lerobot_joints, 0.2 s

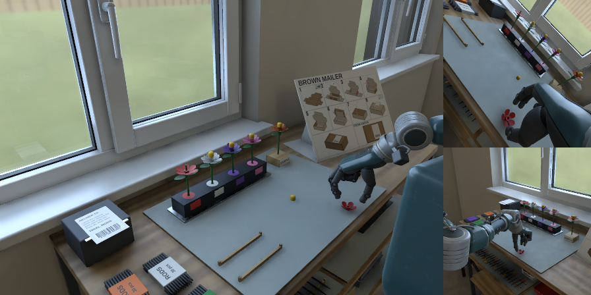R joints 55 83 -66 125 75 -47 9, 440 -231 853, 0 0 -100, 81 59 0, 45, tips 15 17 124, 23 76 125, 6 77 125, -10 40 66, -21 39 60. Torso joints 619. Base. Camera -43 375 1329, 82 -40 -42, -45 -89 -3
{"j1.pos": 54.6, "j2.pos": 82.5, "j3.pos": -66.1, "j4.pos": 125.2, "j5.pos": 74.5, "j6.pos": -46.6, "j7.pos": 8.7, "grip.pos": 47, "thumb_x.pos": 15.2, "thumb_y.pos": 16.7, "thumb_z.pos": 124.0, "index_x.pos": 23.5, "index_y.pos": 76.3, "index_z.pos": 125.1, "middle_x.pos": 6.2, "middle_y.pos": 76.7, "middle_z.pos": 125.2, "ring_x.pos": -9.8, "ring_y.pos": 40.1, "ring_z.pos": 66.1, "little_x.pos": -21.5, "little_y.pos": 39.0, "little_z.pos": 59.8, "t1.pos": 619.0, "forward.pos": 0.0, "left.pos": 0.0, "turn_left.pos": 0.0}

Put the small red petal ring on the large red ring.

{"j1.pos": 54.3, "j2.pos": 82.7, "j3.pos": -66.3, "j4.pos": 125.0, "j5.pos": 74.4, "j6.pos": -46.2, "j7.pos": 8.5, "grip.pos": 47, "thumb_x.pos": 15.4, "thumb_y.pos": 16.5, "thumb_z.pos": 124.0, "index_x.pos": 23.5, "index_y.pos": 76.4, "index_z.pos": 125.1, "middle_x.pos": 6.2, "middle_y.pos": 76.9, "middle_z.pos": 125.3, "ring_x.pos": -9.8, "ring_y.pos": 40.2, "ring_z.pos": 66.8, "little_x.pos": -21.3, "little_y.pos": 39.0, "little_z.pos": 60.3, "t1.pos": 619.0, "forward.pos": 0.0, "left.pos": 0.0, "turn_left.pos": 0.0}
